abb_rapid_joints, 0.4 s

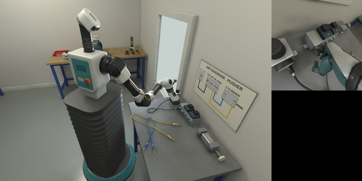R joints 16 25 77 -5 -94 106, 430 -498 63, 17 11 -98, -34 -93 -16, 10, tips 17 29 106, 17 65 108, 6 43 74, -10 40 66, -21 39 59. Torso joints 398. Base. Camera -650 -666 892, 74 39 -55, 46 -89 -1
MoveAbsJ [16.0,24.7,77.5,-5.0,-94.4,105.5], vmax, fine, tool0;
g_MoveTo 10.4;
Set_thumb [17.2,28.6,106.3];
Set_index [17.4,65.2,107.9];
Set_middle [6.1,43.0,73.9];
Set_ring [-9.7,39.9,66.2];
Set_little [-21.2,38.7,59.5];
Set_torso [398.0];
Set_base [0.0,0.0,0.0];

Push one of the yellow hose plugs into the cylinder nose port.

MoveAbsJ [10.7,28.3,83.5,0.2,-89.0,90.5], vmax, fine, tool0;
g_MoveTo 10.3;
Set_thumb [17.2,28.7,106.3];
Set_index [17.3,64.7,107.8];
Set_middle [6.1,43.2,74.2];
Set_ring [-9.8,40.0,65.6];
Set_little [-21.0,38.7,59.4];
Set_base [0.1,0.1,0.0];
